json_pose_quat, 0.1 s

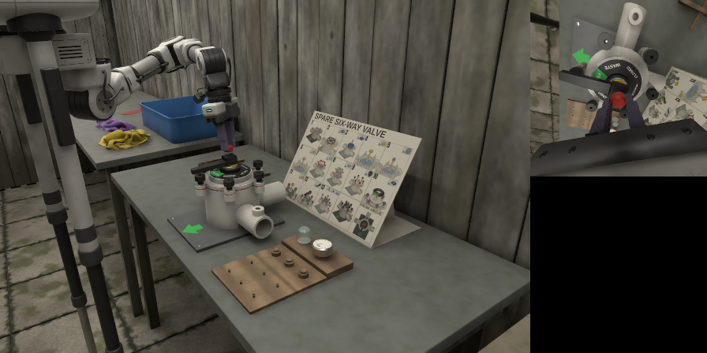R 496 -273 991, 5 -12 -99, 92 38 0, 24. Base. Camera -109 -1154 1310, 60 71 -37, 76 -65 -3
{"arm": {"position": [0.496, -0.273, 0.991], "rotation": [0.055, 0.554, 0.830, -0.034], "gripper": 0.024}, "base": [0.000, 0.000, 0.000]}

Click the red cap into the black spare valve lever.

{"arm": {"position": [0.496, -0.275, 0.988], "rotation": [0.057, 0.554, 0.830, -0.035], "gripper": 0.014}}
